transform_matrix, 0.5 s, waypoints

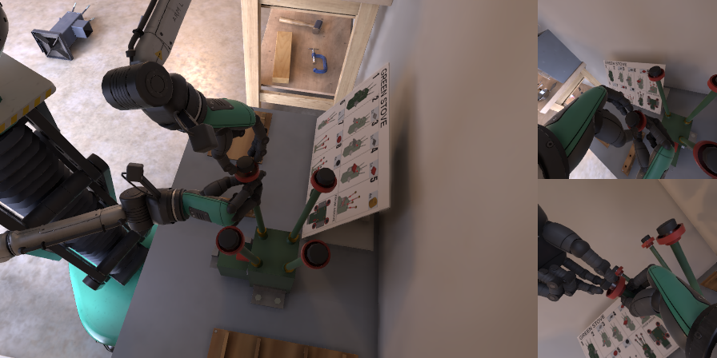R 454 222 342, 29 96 -2, 94 -28 17, 0, tips 16 46 122, 25 53 126, 5 42 118, -10 43 56, -22 42 51. L 436 211 401, 19 -7 -98, -29 -96 2, 31, tips 16 -23 124, 24 -70 126, 7 -70 125, -10 -41 59, -21 -39 54. Base. Camera 633 -29 883, -26 42 -87, 84 55 2
right matrix: -0.160 0.945 0.286 0.454 0.066 -0.279 0.958 0.222 0.985 0.172 -0.018 0.342; gripper: 0.000; thumb: 0.016 0.046 0.122; index: 0.025 0.053 0.126; middle: 0.005 0.042 0.118; ring: -0.010 0.043 0.056; little: -0.022 0.042 0.051
left matrix: 0.939 -0.291 0.185 0.436 -0.282 -0.957 -0.074 0.211 0.199 0.017 -0.980 0.401; gripper: 0.031; thumb: 0.016 -0.023 0.124; index: 0.024 -0.070 0.126; middle: 0.007 -0.070 0.125; ring: -0.010 -0.041 0.059; little: -0.021 -0.039 0.054
base: 0.000 0.000 0.000

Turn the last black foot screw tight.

right matrix: -0.166 0.942 0.291 0.453 0.067 -0.283 0.957 0.213 0.984 0.179 -0.016 0.343; thumb: 0.021 0.079 0.100; index: 0.016 0.027 0.114; middle: 0.005 0.036 0.114; ring: -0.010 0.044 0.055; little: -0.021 0.042 0.051
left matrix: 0.981 0.076 0.178 0.434 0.090 -0.993 -0.074 0.206 0.171 0.088 -0.981 0.402; thumb: 0.015 -0.023 0.124; middle: 0.007 -0.070 0.124; ring: -0.010 -0.040 0.065; little: -0.021 -0.039 0.058
